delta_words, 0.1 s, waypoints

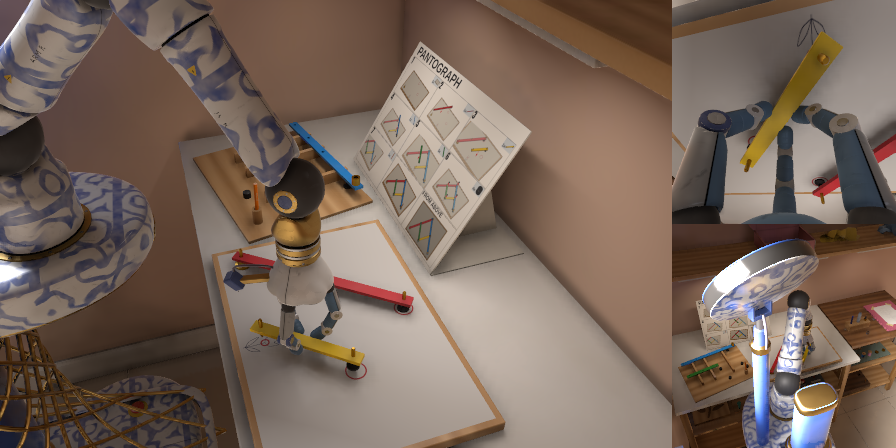R -59 649 572, -1 100 -7, 38 7 92, 21, tips 0 -22 147, 12 10 146, -15 10 145. Base. Camera 705, -1 61 79, 100 2 0

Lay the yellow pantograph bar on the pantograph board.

R right 2 down 14 tipaway 1 close 14t500507497i497495498m501496499 B501501500
